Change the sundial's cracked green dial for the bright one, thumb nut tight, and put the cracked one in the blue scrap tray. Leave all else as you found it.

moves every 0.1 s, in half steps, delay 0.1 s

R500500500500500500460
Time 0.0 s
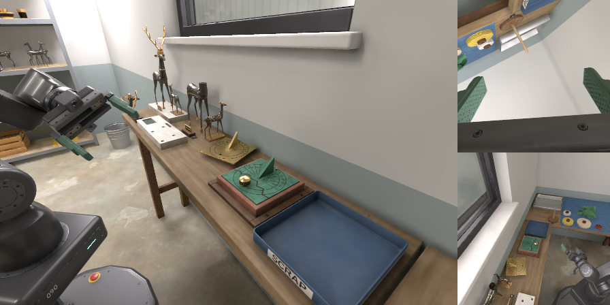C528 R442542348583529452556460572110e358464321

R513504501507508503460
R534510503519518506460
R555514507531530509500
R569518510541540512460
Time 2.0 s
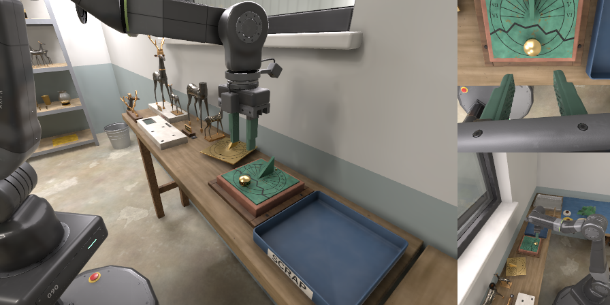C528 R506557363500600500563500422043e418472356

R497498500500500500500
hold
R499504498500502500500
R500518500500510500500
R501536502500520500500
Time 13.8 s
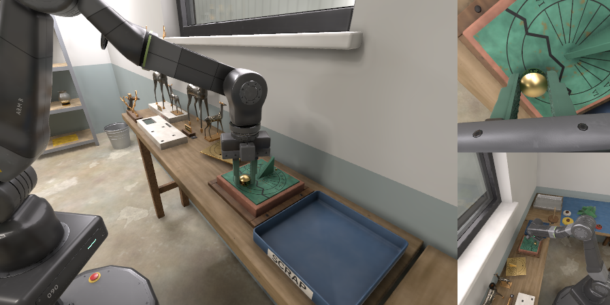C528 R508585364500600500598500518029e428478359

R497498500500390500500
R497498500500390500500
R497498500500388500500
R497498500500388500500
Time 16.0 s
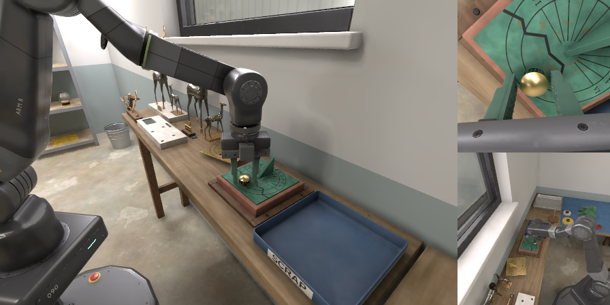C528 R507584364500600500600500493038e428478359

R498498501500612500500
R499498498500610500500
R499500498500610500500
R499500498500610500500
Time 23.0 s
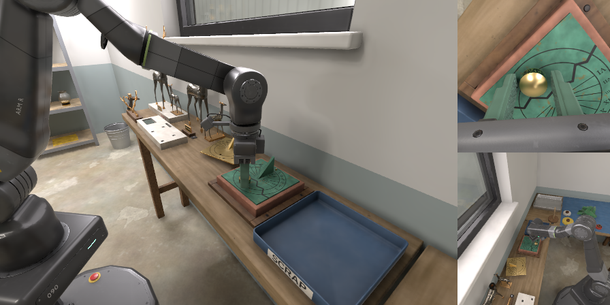C528 R507584365500600500518500598038e428478359

R499500498500610500500
R499498498500610500500
R497498500500610500500
R497498500500612500500
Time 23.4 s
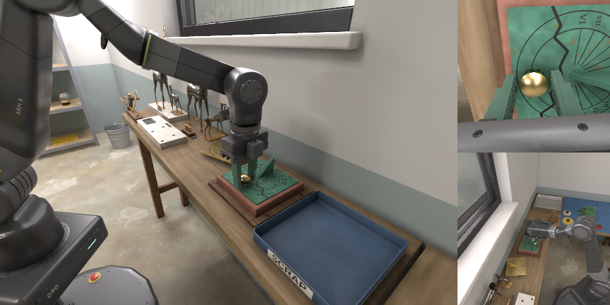C528 R507584364500600500585500553038e428478359

R499498498500612500500
R499498498500610500500
R499498498500610500500
R497498500498610501500
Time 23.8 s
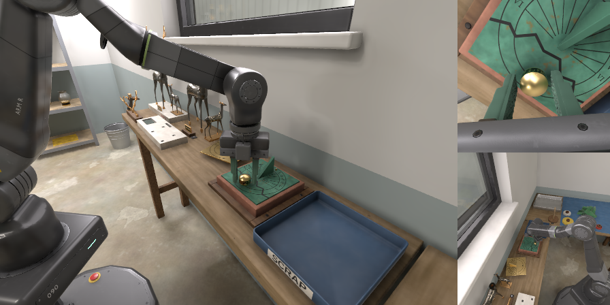C528 R508584364500600501596500472038e428478359

R497498500498612501500
R498500501500612500500
R499500498502610499500
R499498498500610500500
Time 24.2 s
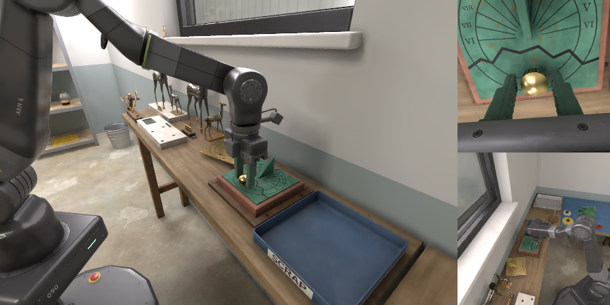C528 R507584365500600500543500410038e428478359

R497498500500610500500
R497498500500610500500
R497498500500612500500
R499498498500612500500
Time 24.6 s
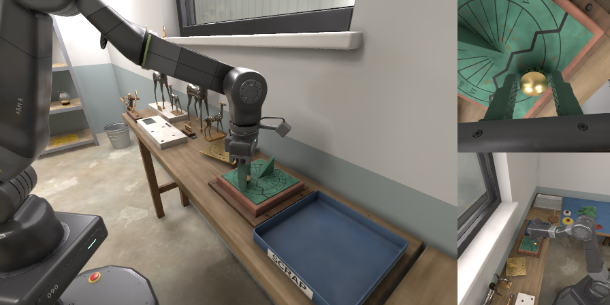C528 R507584364500600500463500407038e428478359

R499498498500610500500
R499498498500610500500
R497500500500612500500
R497500500500612500500
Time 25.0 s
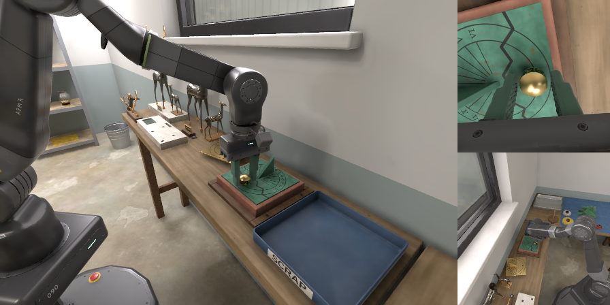C528 R507584364500600500406500466038e428478359

R497498500500610500500
R499498498500610500500
R499498498499610498500
R499498498499610498500
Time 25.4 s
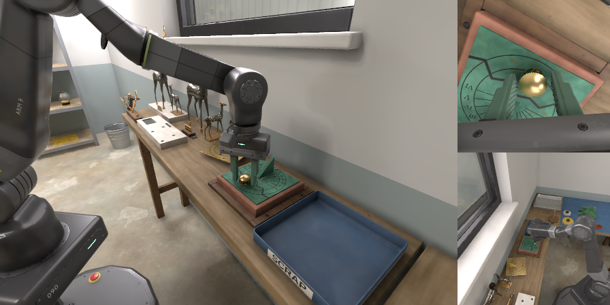C528 R507584364499600500412499547038e428478359

R498498501500604500500
R497498500500566500500
hold
hold
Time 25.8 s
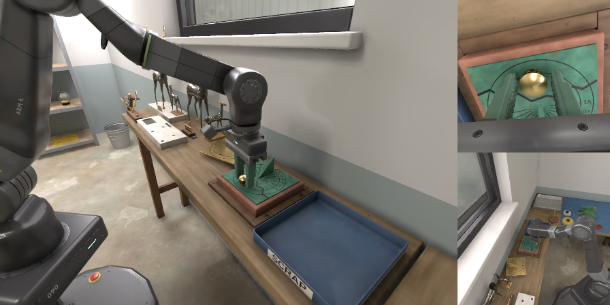C528 R507584364500600500454500589038e428478359

R500498500500500500462
hold
hold
hold
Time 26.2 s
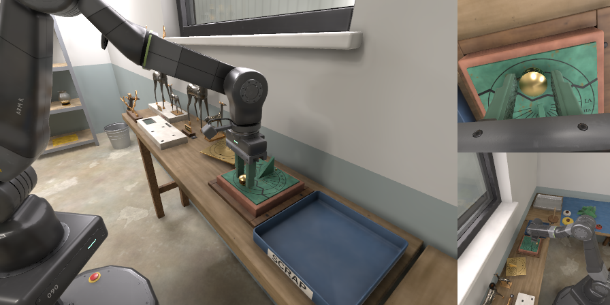C528 R508584365500600500454500589030e428478359

hold
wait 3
R497498500502454499500
R497498500502406499500
R497498500500390500500
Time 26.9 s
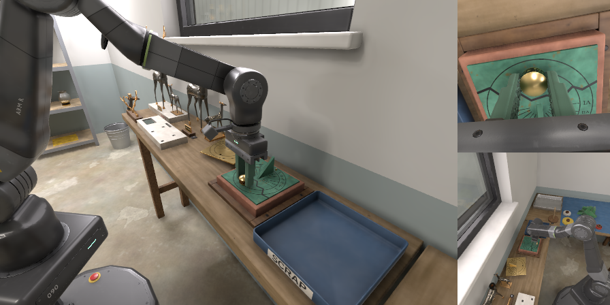C528 R508584364500600500442500582029e428478359

R497498500500390500500
R497498500500390500500
R497498500500388500500
R497498500500388500500
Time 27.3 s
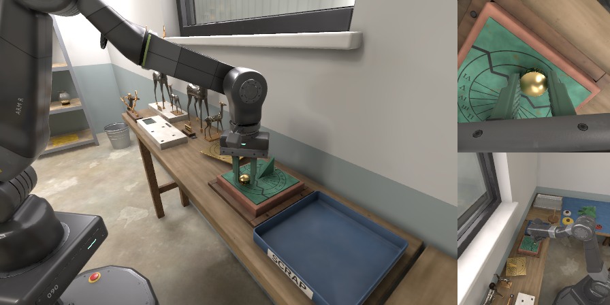C528 R508584365500600500401500513029e428478359

R497498500500390500500
R497498500500390500500
R497498500500388500500
R497498500500388500500
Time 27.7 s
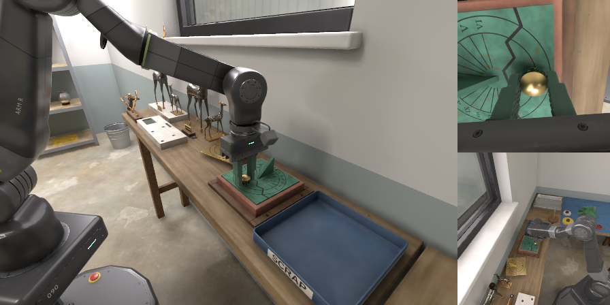C528 R508584364500600500424500435029e428478359

R497498500500390500500
R497498500500390500500
R497498500500388500500
R497498500500388500500
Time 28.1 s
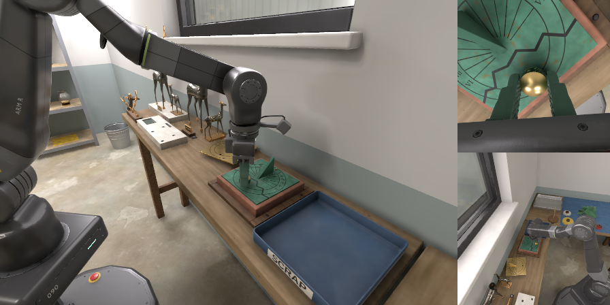C528 R507584364500600500498500400029e428478359

R497498500500390500500
R497498500500390500500
R497498500500388500500
R497498500500388500500
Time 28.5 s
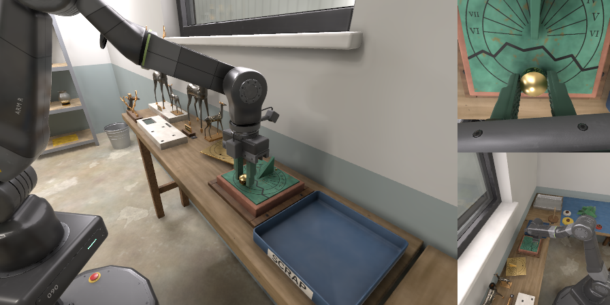C528 R507584364500600500573500431029e428478359

R498498501500390500500
R497498500500390500500
R497498500500388500500
R497498500500388500500
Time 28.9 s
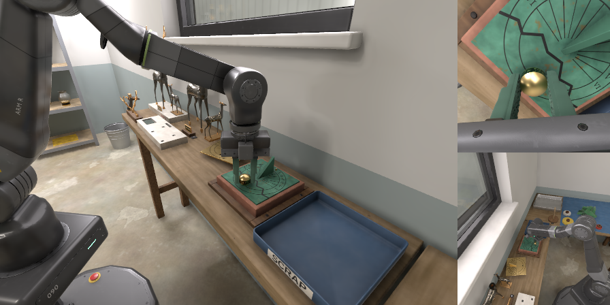C528 R508584364500600500600500508029e428478359

R497498500500390500500
R497498500500390500500
R497498500500388500500
R497498500500388500500
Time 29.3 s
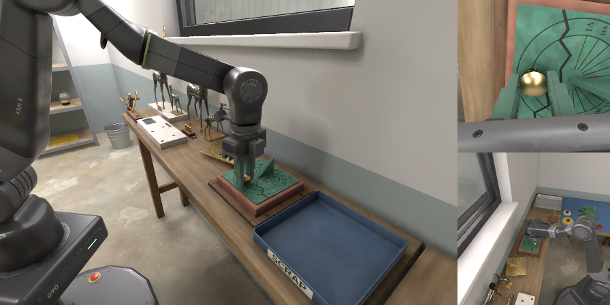C528 R508584364500600500561500579029e428478359

R496498501500396500510
R497498500500436500509
R497498500500478500500
hold
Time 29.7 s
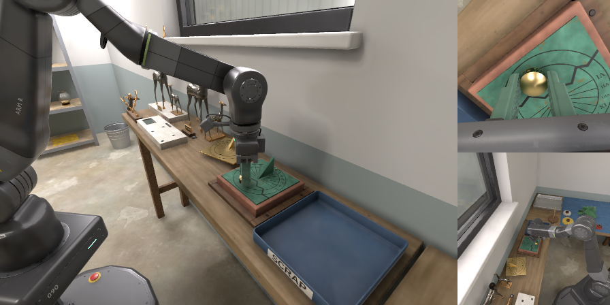C528 R508584364500600500496500600029e428478359

R497498500
hold
hold
hold
R499500498500546500500
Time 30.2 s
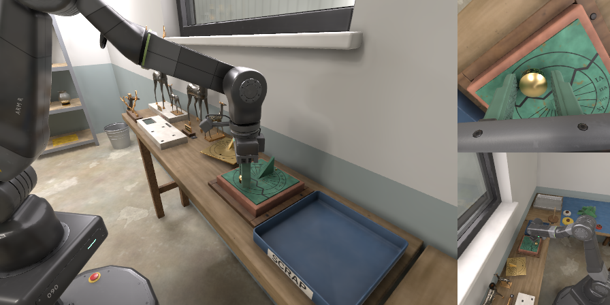C528 R507584365500600500495500600038e428478359

R499500498500592500500
R497498500500610500500
R497498500500610500500
R497498500500610500500
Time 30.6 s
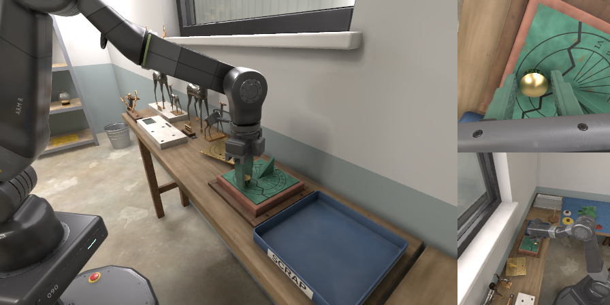C528 R507584365500600500556500583038e428478359

R499498498500612500500
R499498498500612500500
R499498498500610500500
R499498498500610500500
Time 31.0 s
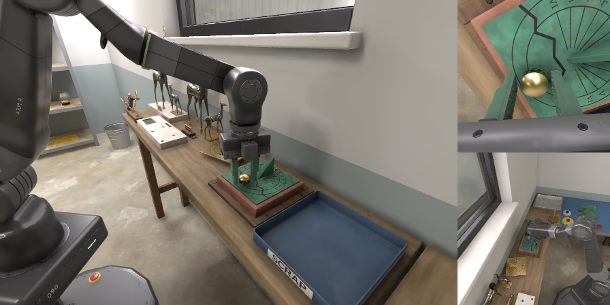C528 R507584364500600500599500513038e428478359

R497498500500610500500
R498498501500610500500
R498498501500612500500
R499500498500612500500
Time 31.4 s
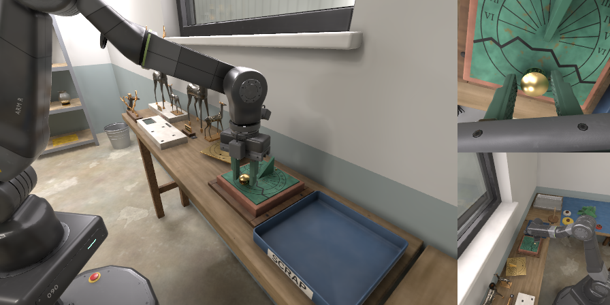C528 R507584365500600500577500436038e428478359

R499498498500610500500
R499498498500610500500
R497498500500610500500
R497498500500612500500
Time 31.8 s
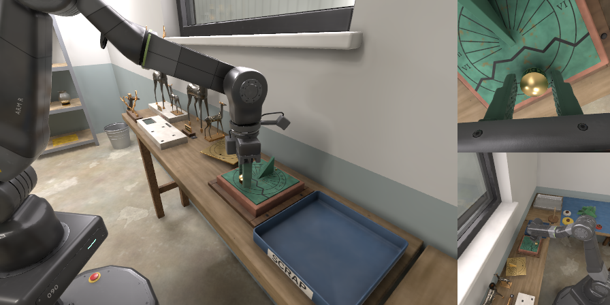C528 R508584365500600500504500400038e428478359

R497498500500612500500
R499498498500610500500
R499498498500610500500
R499500498500610500500
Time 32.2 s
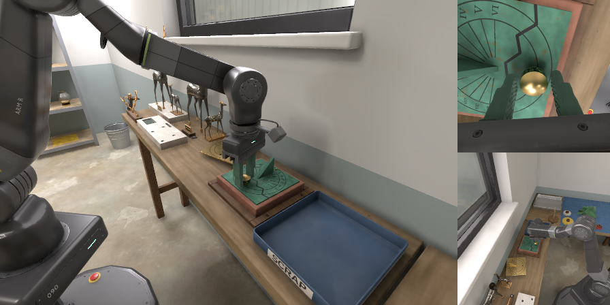C528 R507584365500600500428500430038e428478359

R497500500500610500500
R497498500500612500500
R497498500500612500500
R499498498500610500500
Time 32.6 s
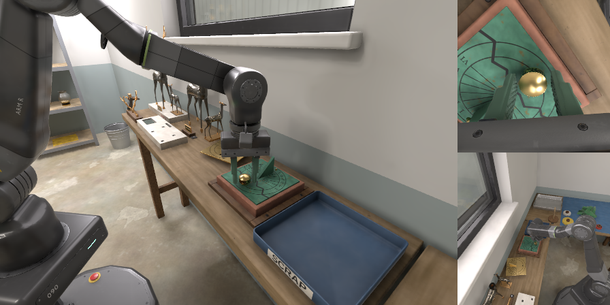C528 R507584365499600500400499507038e428478359

R499498498500610500500
R499498498499610498500
R497498500499604498500
R497498500500566500500
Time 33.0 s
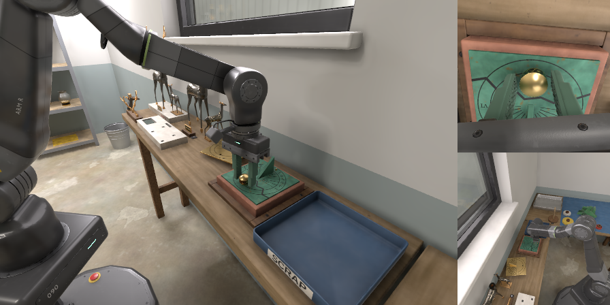C528 R507584364500600500437500578038e428478359

hold
hold
R499498498500500500462
hold
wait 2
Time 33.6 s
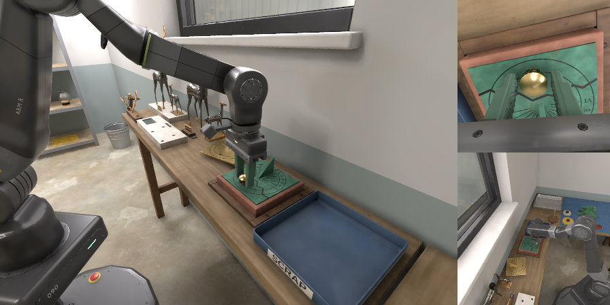C528 R507584364499600500454500589038e428478359

hold
hold
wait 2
R498498501502454499500
R497498500502410499500
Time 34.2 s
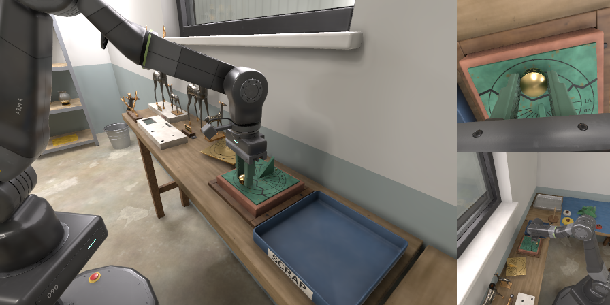C528 R507584364499600500454500589029e428478359

R497498500502396499500
R497498500500394500500
R497498500500394500500
R497498500500394500500
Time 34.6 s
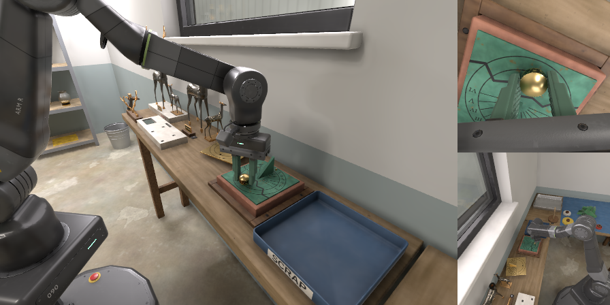C528 R508584364500600500406500535029e428478359

R497498500500394500500
R497498500500392500500
R497498500500392500500
R497498500500394500500
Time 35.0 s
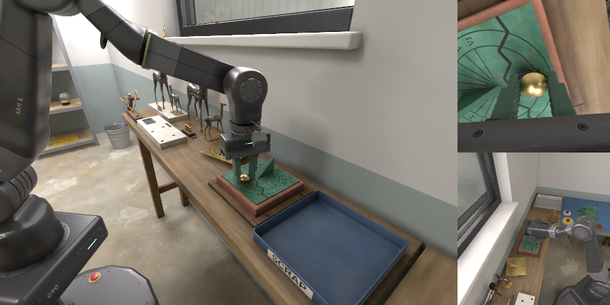C528 R508584364500600500410500457029e428478359

R497498500500394500500
R497498500500394500500
R497498500500394500500
R497498500500394500500
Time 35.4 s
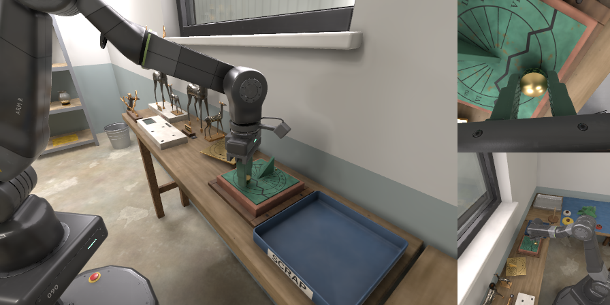C528 R508584364500600500468500405029e428478359

R497498500500394500500
R497498500500394500500
R497498500500392500500
R497498500500392500500
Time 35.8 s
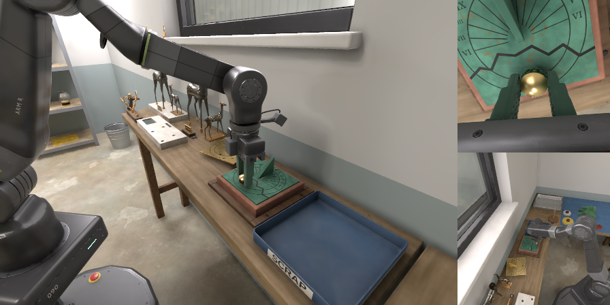C528 R508584364500600500546500411029e428478359

R497498500500394500500
R497498500500394500500
R497498500500394500500
R497498500500394500500
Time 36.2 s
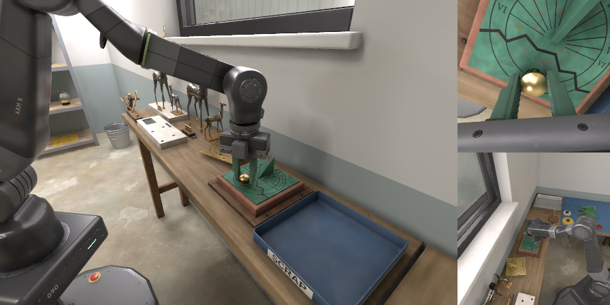C528 R508583365500600500596500471029e428478359

R497496500500394500500
R497496500500394500500
R497494500500394500500
R497494500500400500500
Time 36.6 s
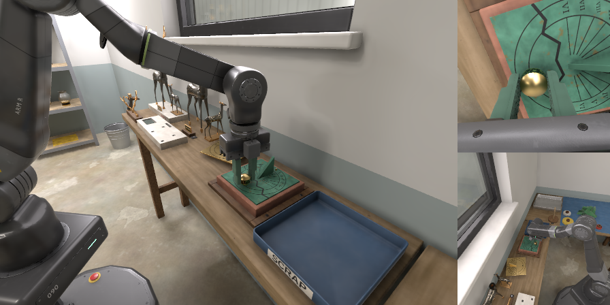C528 R507583365500600500587500549029e428478359

R499496498500438500500
R499498498500478500500
hold
hold
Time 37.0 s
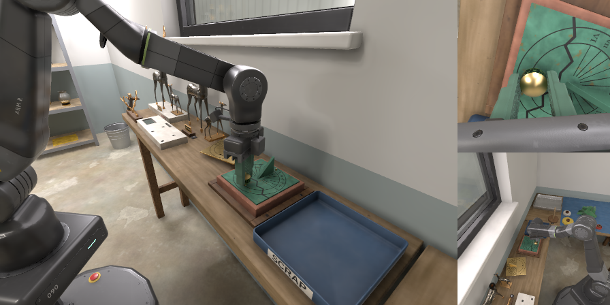C528 R507583365500600500555500584029e427478359

R497486500
R497476500
R499478498
R499486498500506500500
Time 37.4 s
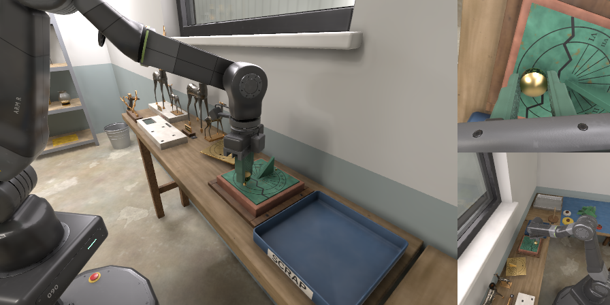C528 R507581365500600500555500584029e426477359

R499492498500538500500
R497494500500570500500
R497496500500586500500
R497498500500588500500
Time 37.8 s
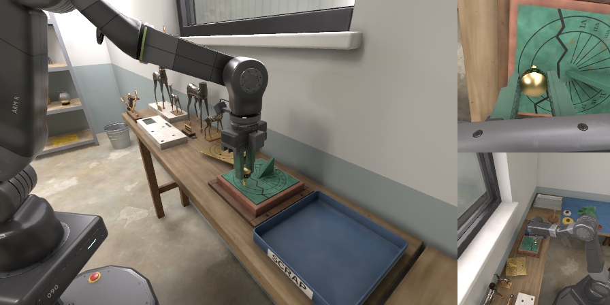C528 R507579364500600500576500565029e426477359

R497498500500588500500
R499498498500588500500
R499498498500590500500
R496498501500586500500
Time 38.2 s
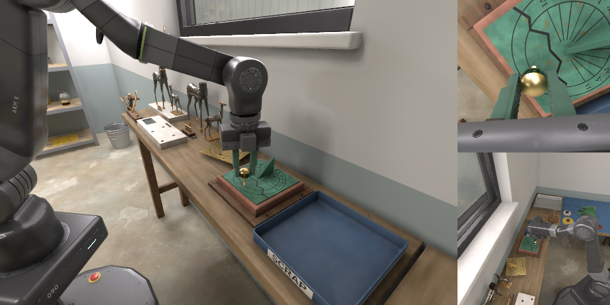C528 R507579365500600500600500505029e426477359

R485498513500560500500
R470500527500536500500
R458500540500530500500
R448500547500534500500
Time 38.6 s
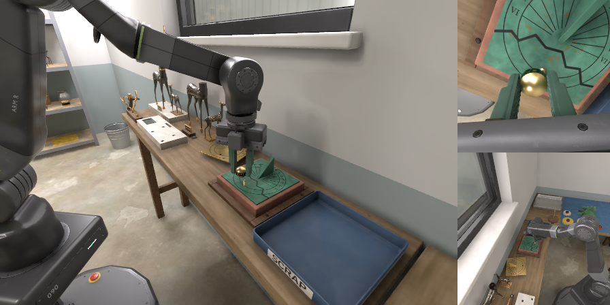C528 R504579368500600500591500458029e424476360

R442500547500536500500
R442500539502536499500
R435502530501534502500
R427504518501532502500
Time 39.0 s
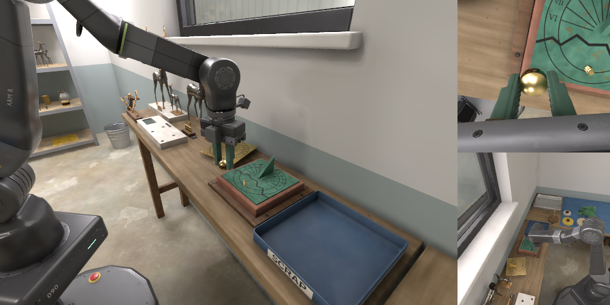C528 R493580377500600500577500436029e415472362

R424510508500532500500
R431520500500530500500
R454542498500520500500
R479556498
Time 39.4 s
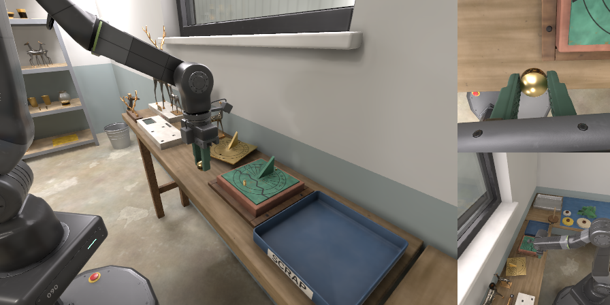C528 R478583380500600500559500419029e406468362

R493548497
R499526498
R499516498
R499514498
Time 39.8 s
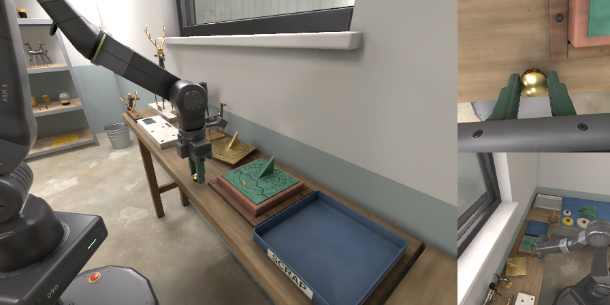C528 R475592380500600500556500417029e410470364

hold
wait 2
R499500498500500500514
hold
hold
